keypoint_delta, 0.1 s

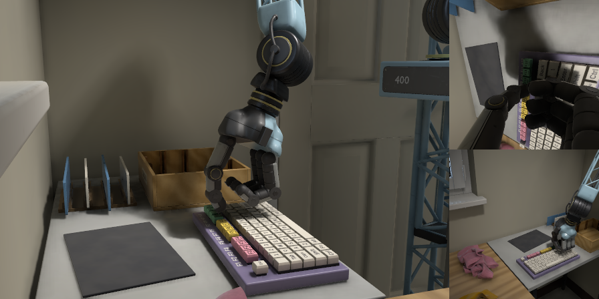R -6 244 804, -41 90 -12, 86 43 26, 0, tips 0 0 176, 30 14 132, 0 14 132, -30 14 132. Base. Camera 306, 0 18 98, 100 0 0

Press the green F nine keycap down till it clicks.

R497498510t500500500i500500500m500500500r500500500 B500500500
